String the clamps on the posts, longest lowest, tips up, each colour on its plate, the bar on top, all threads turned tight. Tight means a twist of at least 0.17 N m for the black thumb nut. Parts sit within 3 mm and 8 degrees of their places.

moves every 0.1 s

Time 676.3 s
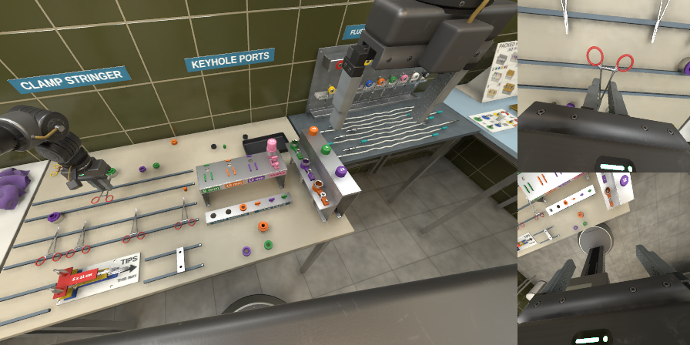C553 R543550307500600500599500513110e605487297 L366656350499600500400499491017e371565295

L505468461500522499500
L506486452500527499500
L507498448499530499500
L507501449499530500500
L507502449499530500500
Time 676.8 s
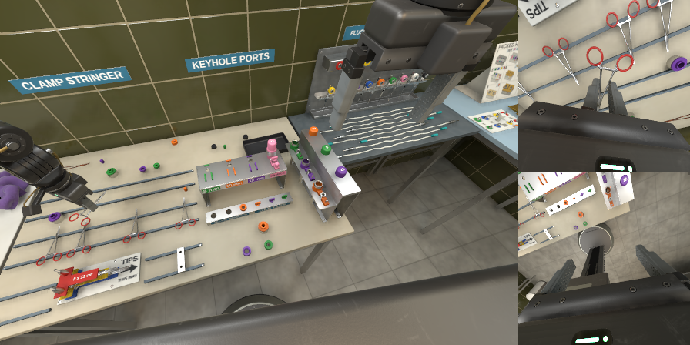C553 R543550307500600500599500513110e606488297 L369651326499600500408499539017e354558275

L508502449500530500500e480496461
L508502449500529499500
L507502449499529499500
L507502449499529500500
L507502451499529500500
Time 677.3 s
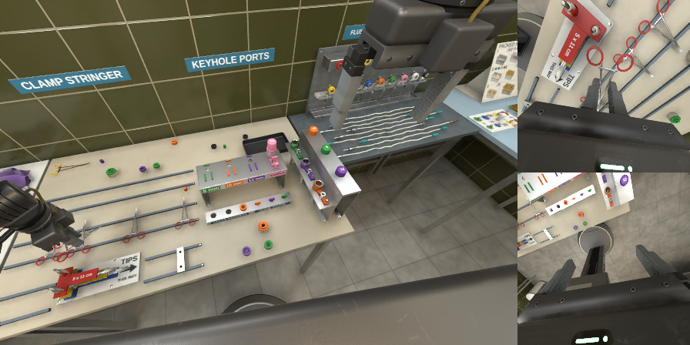C553 R543549307500600500599500513110e606487297 L372651300500600500440499580017e345557254

L506502456500526500500
L505501462500522499500
L504501468500518500500
L504501475499514500500
L503501483499510500500
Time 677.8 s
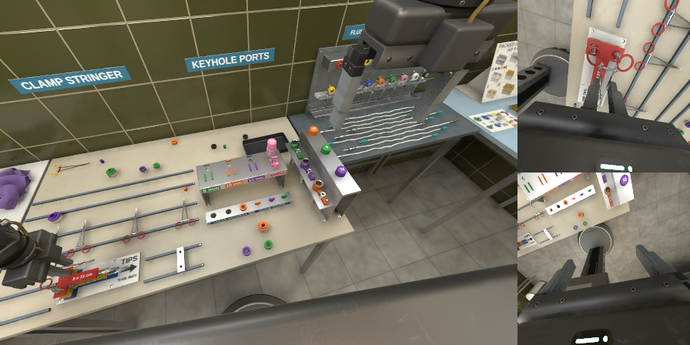C553 R543549307500600500599500513110e605487297 L374652283500600500471500596017e342559239

L501500490500506500500
L500500496
hold
hold
L500507500
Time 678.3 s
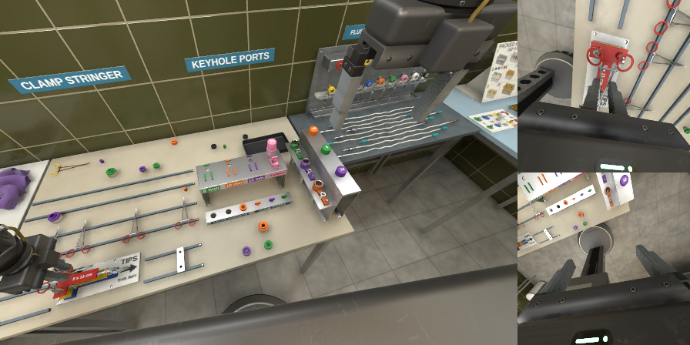C553 R543550307500600500599500513110e605487297 L374652281500600501474499597017e342559236

L500515500499501500500
L500524500
L500528500500500500500e501504511
L500523500e501504508
L500514500e501503505
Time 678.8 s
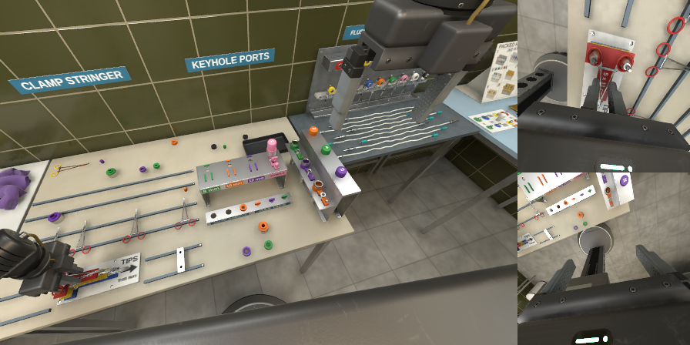C553 R543550307500600500599500513110e606487297 L374664281500600500475500597017e343561240

L500507500
L500502500501500500514
hold
L500499499500500500500
hold
hold
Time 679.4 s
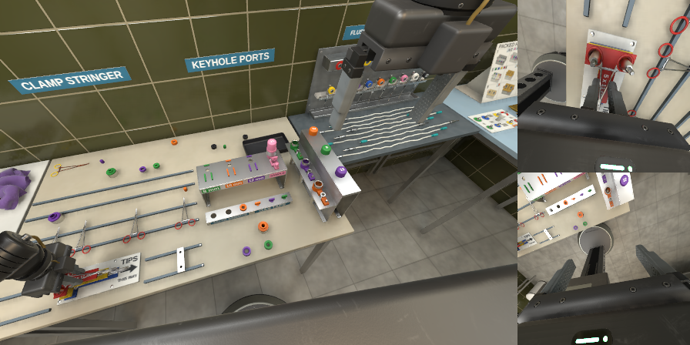C553 R543550307500600500599500513110e606488297 L374665281500600500475500597017e343562241

hold
hold
hold
hold
hold
L500493500
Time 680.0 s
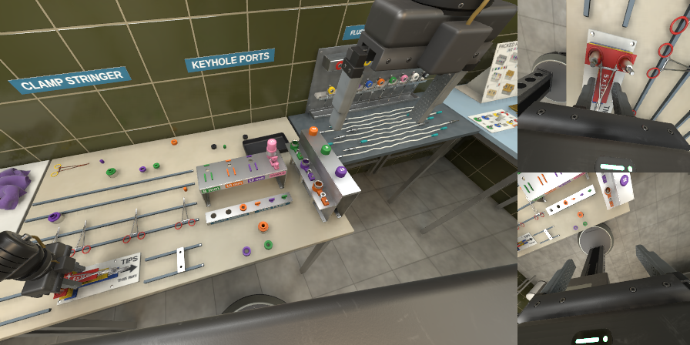C553 R543550307500600500599500513110e606488297 L374665281500600500475500597031e343562241

L501485501500500500510
L502473504500497500500
L503466507500492500511
L507471515500484500500
L511483522499476500500
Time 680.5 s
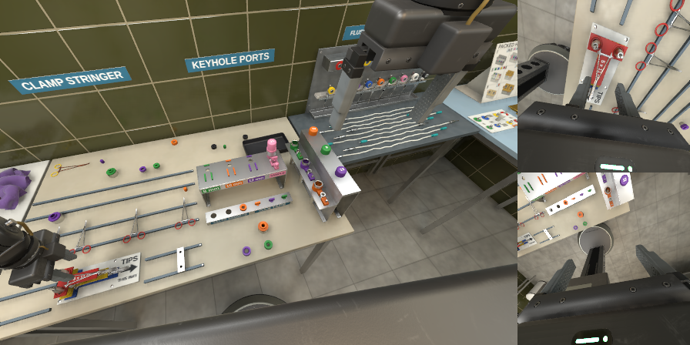C553 R543550307500600500599500513110e605488298 L376652285500600501459499591045e342559240

L513495528499470500500
L513502532500467500504
L514505533500466500500e509500538
L515504532500465500500e511499538
L515503532500465500500e512500536
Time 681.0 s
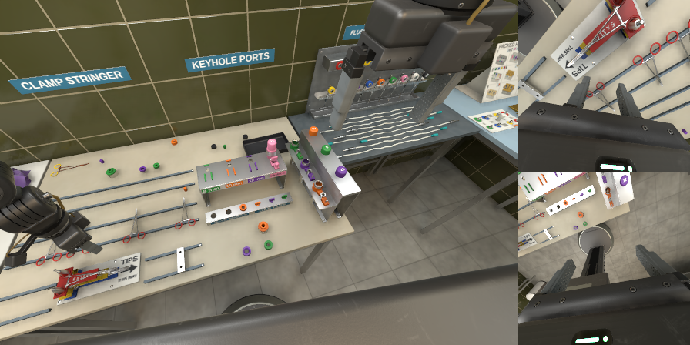C553 R543550307500600500599500513110e606488297 L384653301500600500415500553049e347558258

L515504532500465500504e513501534
L514505533500465500500
L514504531501466500500
L513504528501470500500
L511503524500474500500
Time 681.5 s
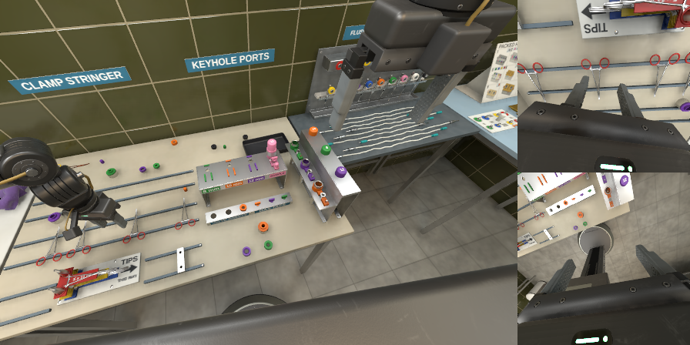C553 R543550307500600500599500513110e606488297 L390655315500600500400500502053e354560274

L508502519500479500500
L507501515501483500503
L505501510500489500500
L503501506500493500500
hold
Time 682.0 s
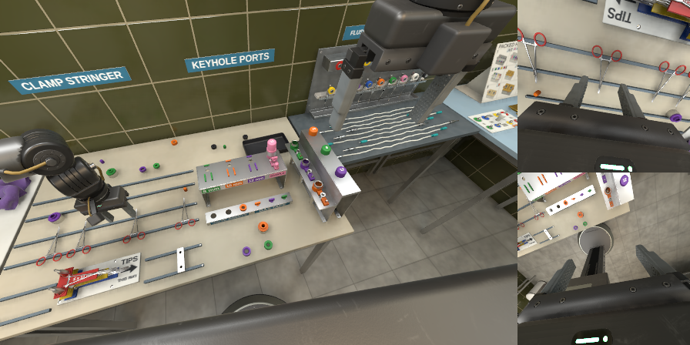C553 R543550307500600500599500513110e606488297 L393656323500600500403500475056e358562281

hold
hold
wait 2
L500506501500500500492
L500514501500500500481
L500527500
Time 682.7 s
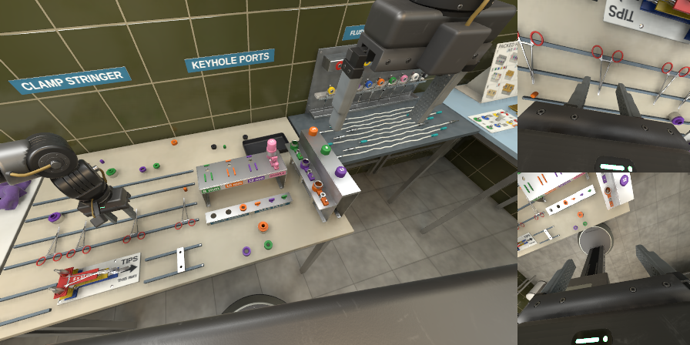C553 R543550307500600500599500513110e605488298 L393660323500600500403500475040e358563281

L500535500e505518504
L499536500e506517505
L499531500
L500522500
L500513500
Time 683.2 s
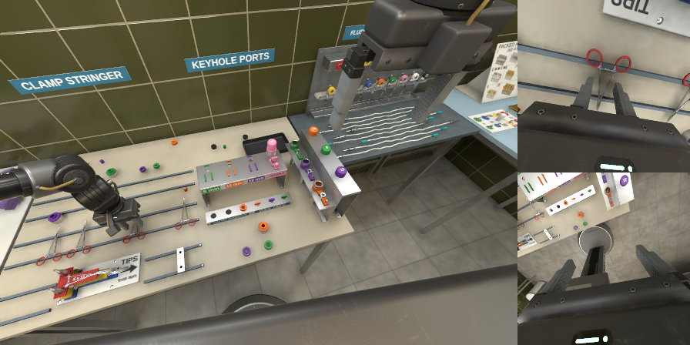C553 R543550307500600500599500513110e606488297 L393675323500600500403500475037e361572283

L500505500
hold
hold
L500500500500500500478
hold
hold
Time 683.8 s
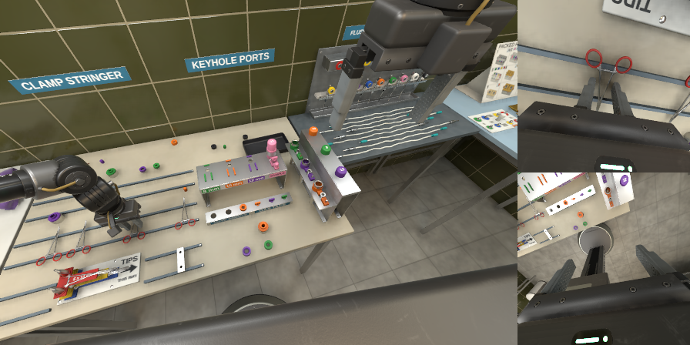C553 R543550307500600500599500513110e606488297 L393676323500600500403500475023e361573283

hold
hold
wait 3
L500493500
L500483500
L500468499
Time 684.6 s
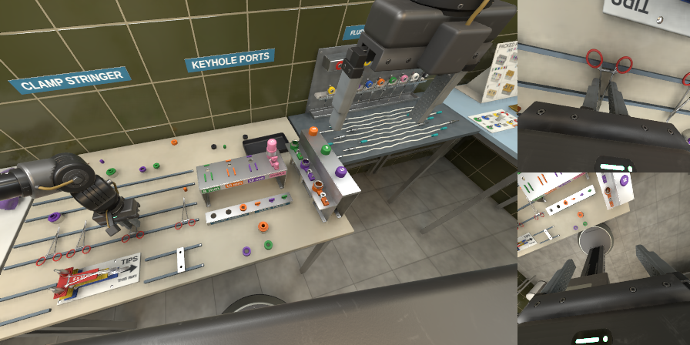C553 R543550307500600500599500513110e606488297 L393673323500600500403500475018e361571283

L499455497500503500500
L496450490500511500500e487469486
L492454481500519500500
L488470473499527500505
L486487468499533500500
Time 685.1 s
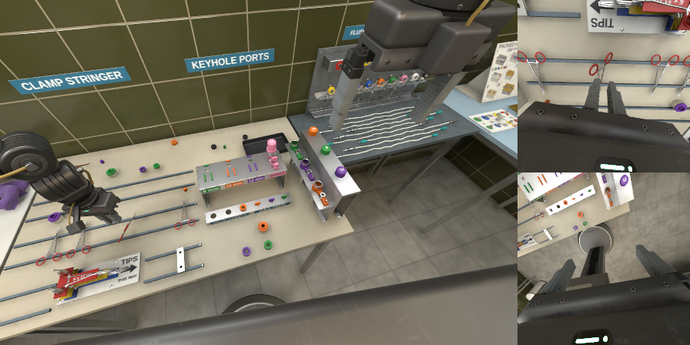C553 R543550307500600500599500513110e605488297 L391652318500600501400500494015e353558274

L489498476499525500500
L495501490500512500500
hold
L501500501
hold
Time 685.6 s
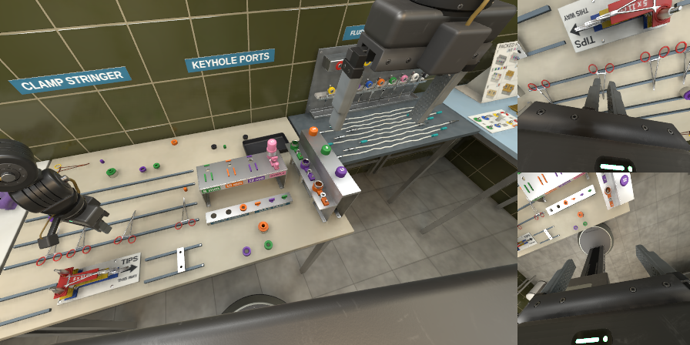C553 R543550307500600500599500513110e606488297 L387651310500600500403500523014e351558268

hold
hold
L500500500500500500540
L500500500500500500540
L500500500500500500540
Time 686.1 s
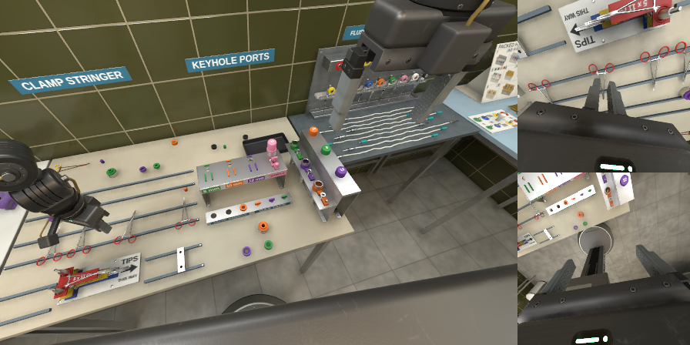C553 R543550307500600500599500513110e606488298 L387651310500600500403500522014e351558269

L500500500500500500540
L500500500500500500540
L500500500500500500540
L500500500500500500540
L500500500500500500540
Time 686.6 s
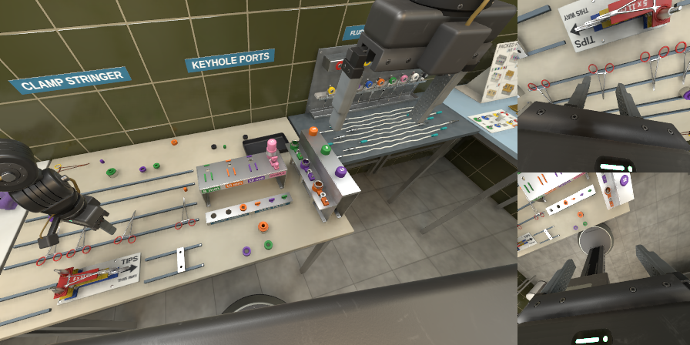C553 R543550307500600500599500513110e606488298 L387651310500600500403500522054e351558268

L501500500500500500540
L500499499500500500533
hold
L500500500
hold
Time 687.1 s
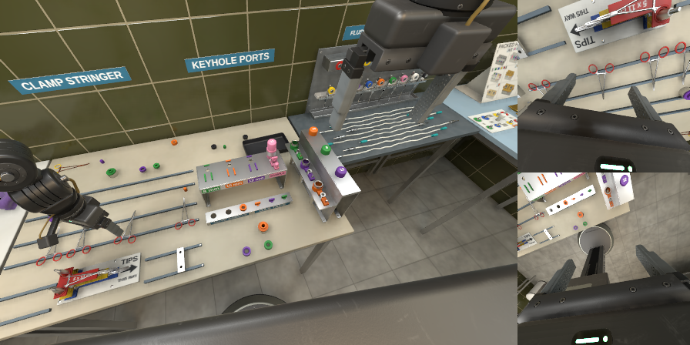C553 R543550307500600500599500513110e606488298 L387651310500600500403500522096e351558268

hold
hold
L500504503500497500490
L501510508500494500462
L502519516500489500500
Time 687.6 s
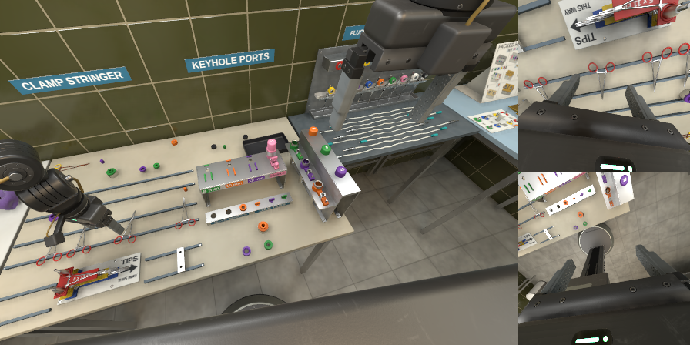C553 R543550307500600500599500513110e606488298 L388654313500600500401500517076e351559270

L502527522500485500460
L502533523500484500469
L502534520500486500482
L502533512500491500500
L501531504
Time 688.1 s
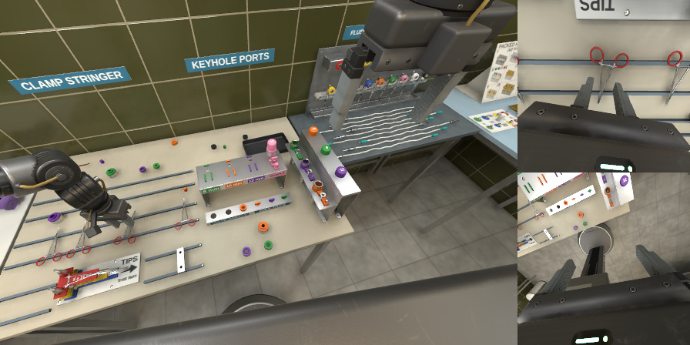C553 R543550307500600500599500513110e606488297 L389670321500600499400500495036e358569279

L500523500
L499515499e503505503
L500506500
hold
hold
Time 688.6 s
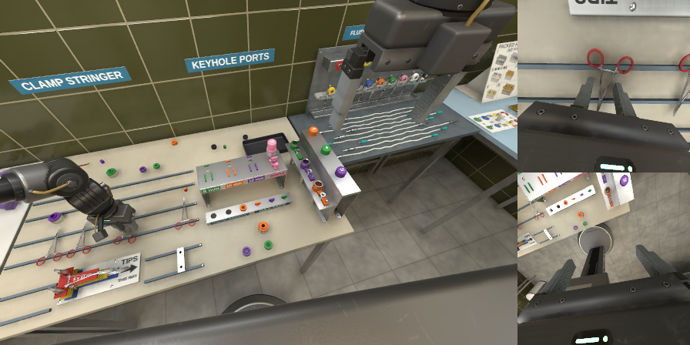C553 R543550307500600500599500513110e606488297 L389676322500600500400500495036e359572281

L500500499500500500479
hold
hold
hold
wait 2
L500496500500499500500
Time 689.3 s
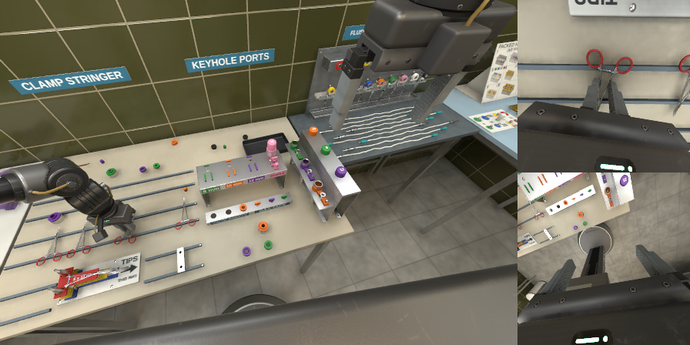C553 R543550307500600500599500513110e606488297 L389676321500600500400500495018e359572280

L500493498500497500500
L500494495500493500500
L500497492500489500500
L500500491500488500500
L500501491500489500500
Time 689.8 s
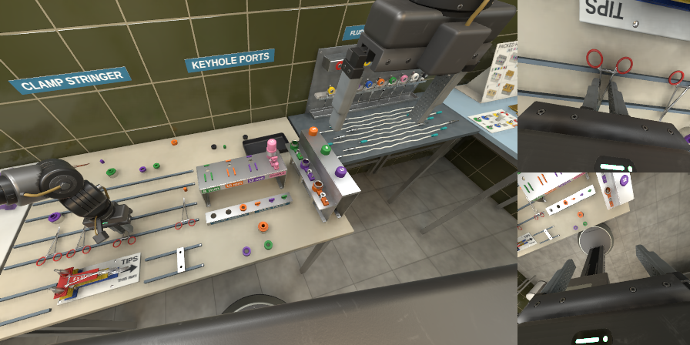C553 R543550307500600500599500513110e606488298 L388674319500600500402500481018e357572278

L500503494500493500500
L500505497
hold
L501502500500500500512
hold
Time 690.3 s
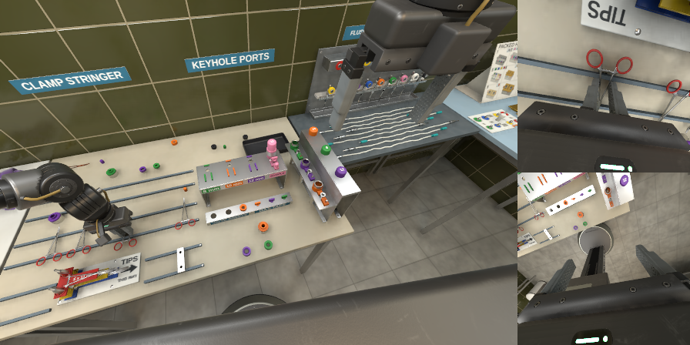C553 R543550307500600500599500513110e606488297 L389676317500600500403500475020e357573277

hold
hold
L500500500
hold
hold
L500494500
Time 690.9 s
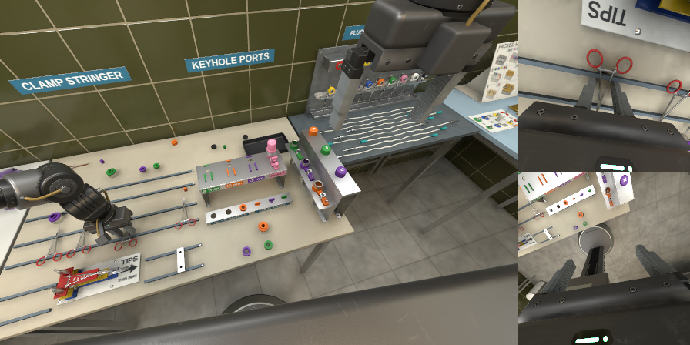C553 R543550307500600500599500513110e606488298 L389675317500600500403500475030e357573277

L500485500500500500506
L500471500
L501460499500500500529
L502456494
L504460488500499500540e492477490
